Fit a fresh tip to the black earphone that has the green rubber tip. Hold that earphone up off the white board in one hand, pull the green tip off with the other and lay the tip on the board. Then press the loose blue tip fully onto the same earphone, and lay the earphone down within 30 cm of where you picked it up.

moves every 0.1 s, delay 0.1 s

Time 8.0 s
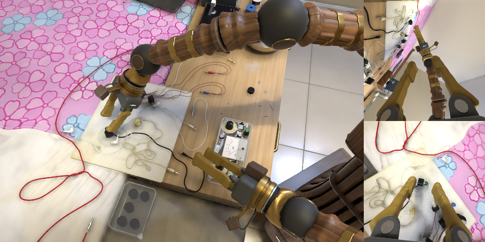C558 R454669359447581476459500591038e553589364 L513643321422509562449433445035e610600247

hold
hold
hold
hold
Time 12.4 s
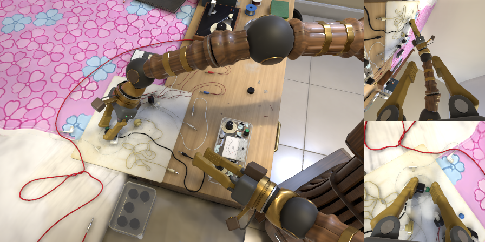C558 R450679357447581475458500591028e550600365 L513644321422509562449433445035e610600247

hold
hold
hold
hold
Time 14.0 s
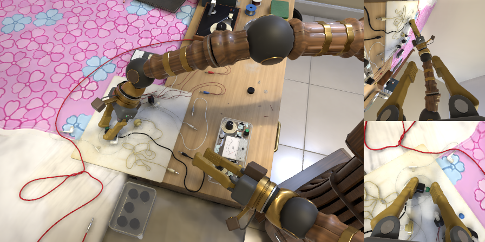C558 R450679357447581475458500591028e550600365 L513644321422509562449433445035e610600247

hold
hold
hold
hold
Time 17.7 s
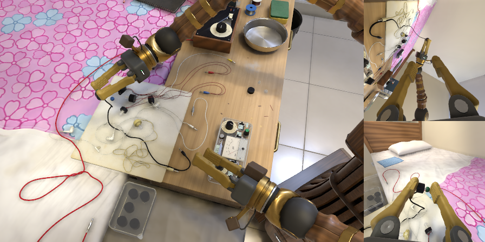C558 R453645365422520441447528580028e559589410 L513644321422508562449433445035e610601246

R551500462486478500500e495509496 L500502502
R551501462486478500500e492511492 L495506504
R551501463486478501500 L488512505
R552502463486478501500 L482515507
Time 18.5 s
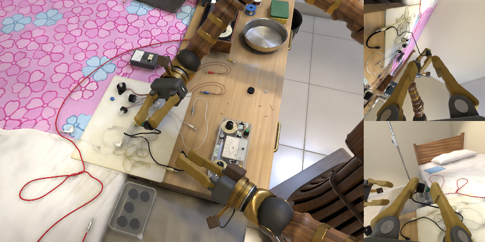C558 R484645341456495410420546537028e560593415 L503650324422508562449433446035e607612253

R534501477491485500500 L495498512
R524501485494490500500 L500497509
R514500492
L505498503
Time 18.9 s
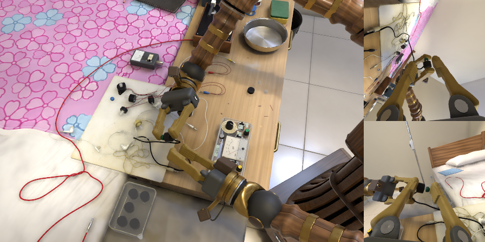C558 R494646334470486406415549520028e558596413 L500650327422508562449433446035e605615259

hold
hold
hold
hold
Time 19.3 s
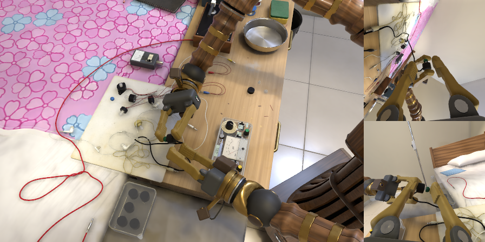C558 R495646334471486405415549518028e557597413 L499650328422508562449433446035e605615259

hold
hold
hold
hold
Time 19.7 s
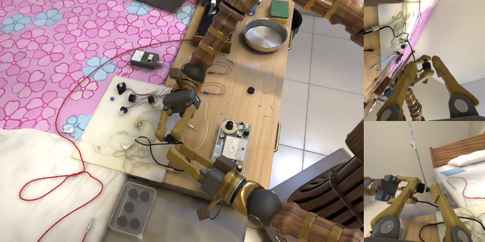C558 R495646334471486405415550518028e557597413 L499650328422508562449433446035e605615259

hold
hold
L505498503499500500500
L504497505499499500500
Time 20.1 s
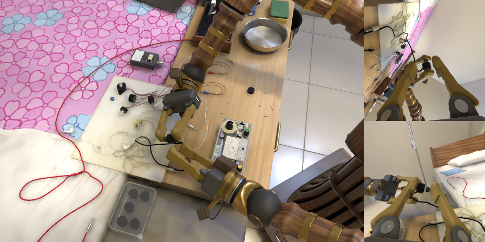C558 R495646334471486405415550518028e557597413 L499650328422508562449433446035e605615259

L502496509
L501495511499498500500
L501495512
L501495511499499500500
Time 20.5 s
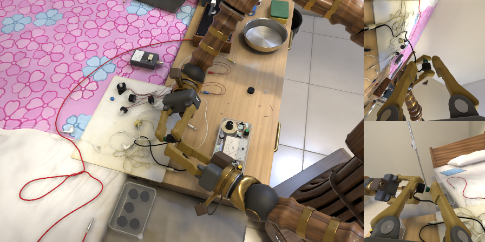C558 R495646334471486405415550518028e557597413 L498650330422509561450433446035e605615262

L503496508
L504497505
L505497503
hold
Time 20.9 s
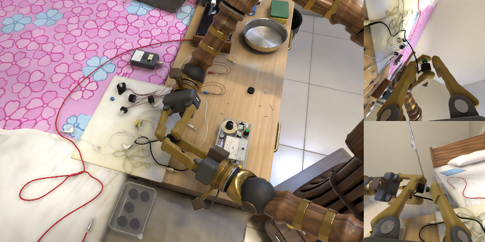C558 R495646334471486405415550518028e557597413 L496649332422510561449432446035e604616266

L507498501
hold
hold
L508499500500500500474
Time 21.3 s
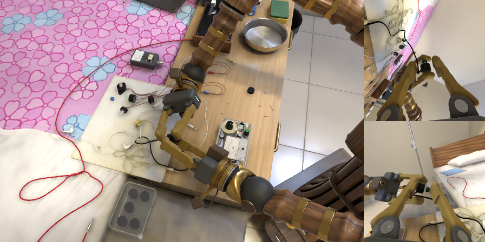C558 R495646334471486405415550518028e557597413 L496649333422510561449432446035e604616267

hold
hold
hold
hold
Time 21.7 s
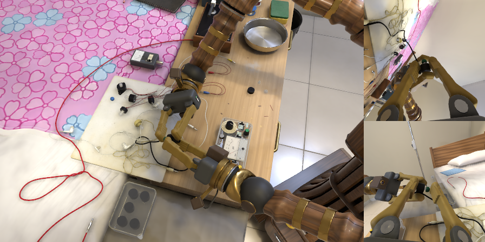C558 R495646334471486405415550518028e557597413 L496649333422510562449433446021e604616267

hold
hold
hold
hold
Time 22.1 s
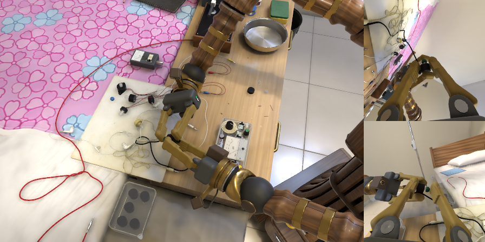C558 R495646334471486405415549518028e557597413 L496649333422510561449433446021e604616267

hold
hold
hold
hold
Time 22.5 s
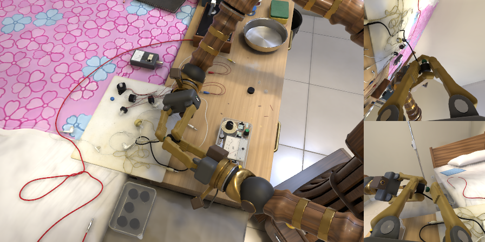C558 R495646334471486405415549518028e557597413 L496649333422510561449433446021e604616267

hold
hold
hold
hold
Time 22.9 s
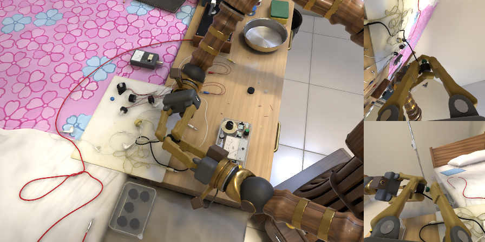C558 R495646334471486405415549518028e557597413 L496649333422510561449433446021e604616267

hold
hold
hold
hold
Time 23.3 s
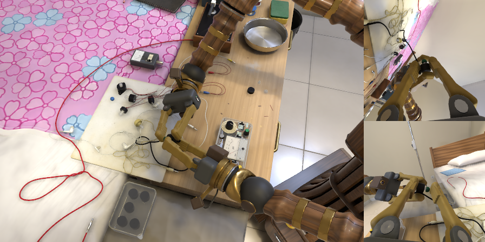C558 R495646334471486405415549518028e557597413 L496649333422510561449433446021e604616267

hold
hold
hold
hold
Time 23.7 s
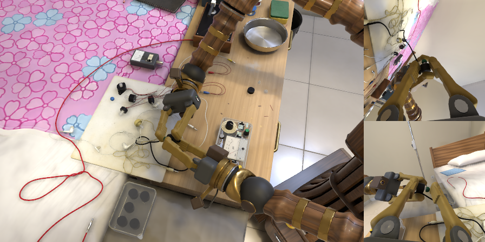C558 R495646334471486405415549518028e557597413 L496649333422510561449433446021e604616267

hold
hold
hold
hold
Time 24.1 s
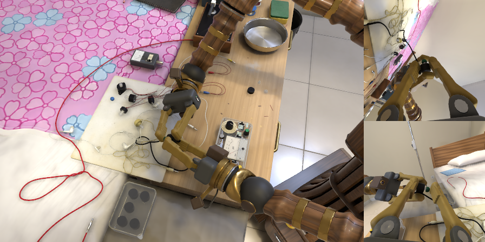C558 R495646334471486405415549518028e557597413 L496649333422510561449433446021e604616267

hold
hold
hold
hold
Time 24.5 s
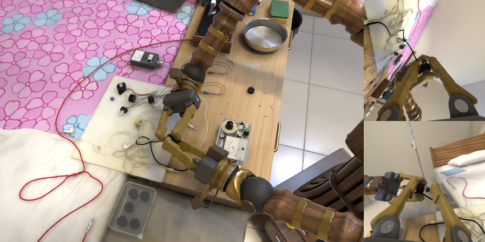C558 R495646334471486405415549518028e557597413 L496649333422510561449433446021e604616267

hold
hold
hold
hold
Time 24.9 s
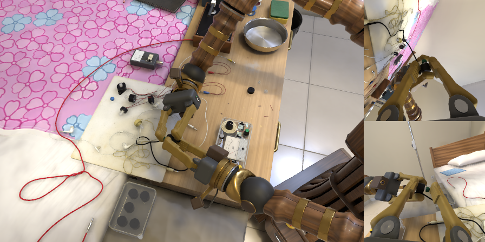C558 R495646334471486405415549518028e557597413 L496649333422510561449433446021e604616267

R501498501500500500514
hold
L508498500500499500500
hold
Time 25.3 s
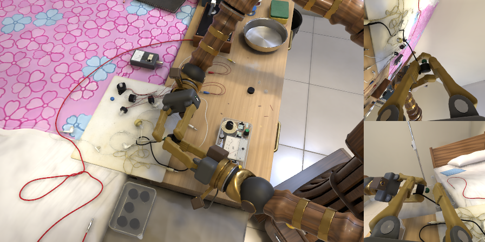C558 R495646334471486405415550518042e557597413 L496649333422510562449433447021e604616267

hold
R502498502 L507498500
R501496505
R500492511 L508499500499500502500
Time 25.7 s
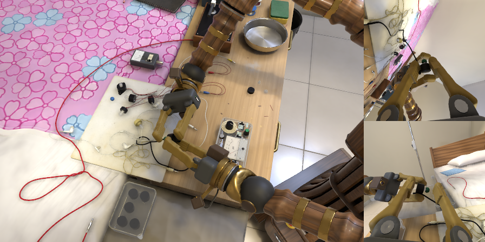C558 R495646334471486405415550518042e557597413 L496649333422510561449433446021e604616267

R497490517501499499500e497498493 L508499501496501504500
R493488522502499496500 L509500501492501508500
R491490523504498492479 L509500501488502512500
R491494519505498490500 L509501501485503516500
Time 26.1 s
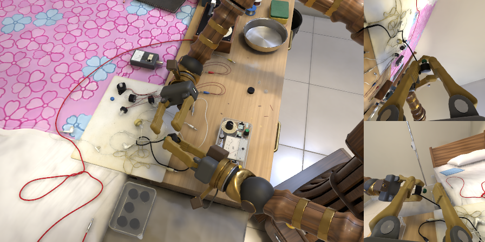C558 R493643339472488405416551518042e559595414 L496649333422510562452427451021e604616267

R494498514505498489500 L509501501483503518500
R497501508504498490500 L509501502482503519500
R500502504504499491500 L509501502482503519500
R502502503504499492500 L509502502482504519500
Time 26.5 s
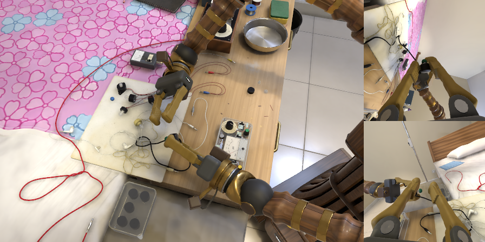C558 R491643343473496404422560519021e559592414 L497650333423507563466412467021e604617267

R503502502503499493500 L509502502482504519500
R504503502503499493500 L510502502482504519500
R504503502503499493500 L509502502482503519500
R503502501504498492500 L509502501482503519500
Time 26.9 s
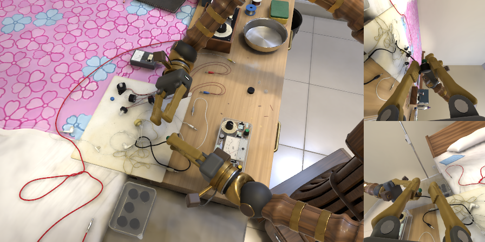C558 R491644344474502403427565520021e560590413 L498651334424504565484402488021e604618268

R503502501504498492500 L508502501482503519500
R503503502504498493500 L508501501482504518500
R504503502503499493500 L509502502482504518500e501512507
R504502502503499493500 L509502501482504518500e501516504
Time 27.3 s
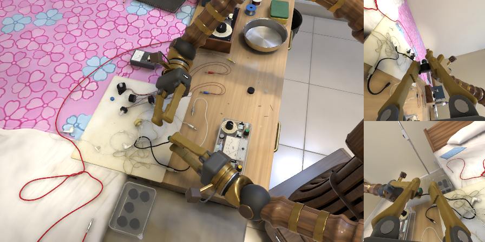C558 R491646344477508403432570522021e560588412 L498652335426503568504400508021e604620268

R504502502503499492500 L509502501482503519500
R503502501503498492500 L508502500482503519500
R503502501504498493500 L508502501482504519500
R504503501504498493500 L509502502482504519500e501513509
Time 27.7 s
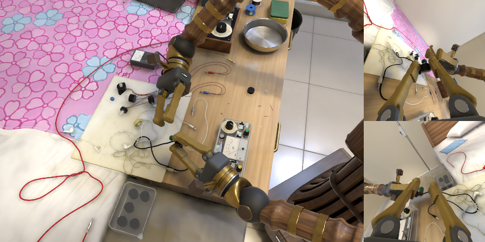C558 R492647344479513403438575523021e560586410 L499652335429502570525407528021e604622268

R504503502504499493500 L509502502482504519500
R504503502503499493500 L509503501482503518500
R503503502503499493500 L508503500482503518500
R503503502503499492500 L508502501482504519500e502512510
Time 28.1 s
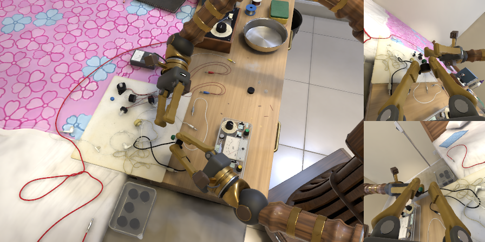C558 R493648344482518403444579525021e559585408 L500654336432503573544422544021e605624268

R503502502503499492500 L508502501482504519500e502514509
R504502501504499492500 L509502501482504519500
R504502501504498493500 L509503500482503518500
R504502501504498493500 L509503500482503518500
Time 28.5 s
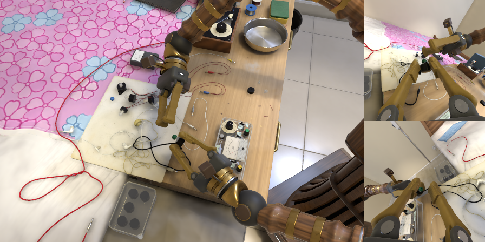C558 R493649345485523404451582528021e559584406 L501654336434504575560443556021e605625269

R504503502503498493500 L509503501482504519500e501510510
R504503502503499493500 L508502501482504519500e502511509
R504503501503499493500 L508502501482504519500
R504503501503499493500 L508503501482504518500
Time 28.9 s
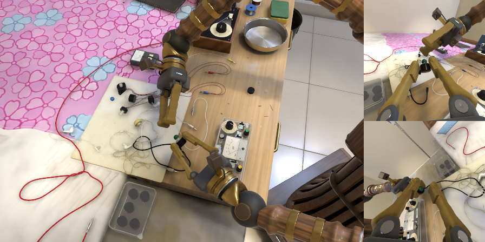C558 R494651345489528405457585530021e558583404 L501655337437507577572469562021e605626269

R505503499503499493500 L508503501482504518500
R507505496503499495500 L509502501482503518500
R508506493502499496500 L508502501484503516500
R509506491 L508501500487502513500
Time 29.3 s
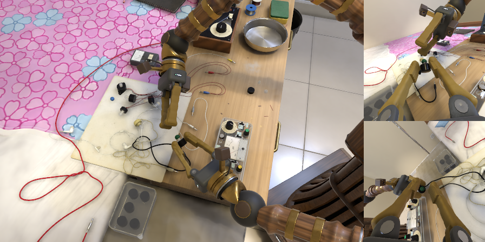C558 R495652344492532405462587532021e558583402 L502657338438510578578496563021e605626269

R507505493 L507501500491502509500
R505502495
R503500498
hold
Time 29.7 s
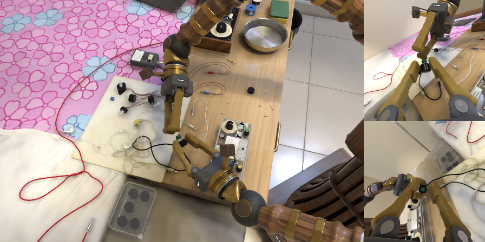C558 R497654342493532406463587533021e557583400 L502657338439512578579510560021e605626268

hold
R503500499
R504502497
R506504494500499500500
R507506493
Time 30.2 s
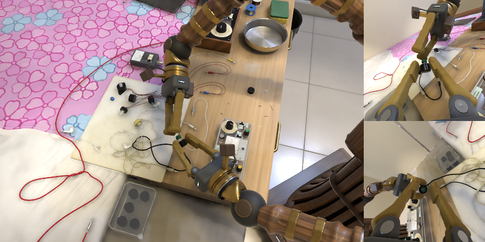C558 R497655341493532406463587533021e557583400 L502657338439512578579511560021e605626268

R507505494
R506503495
hold
hold
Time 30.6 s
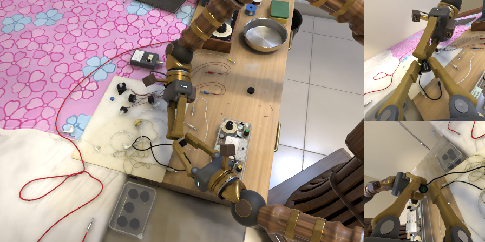C558 R499657339494532406463587532021e557583400 L502657338439512578579511560021e605626268

hold
hold
R501499501500500500486
hold
hold
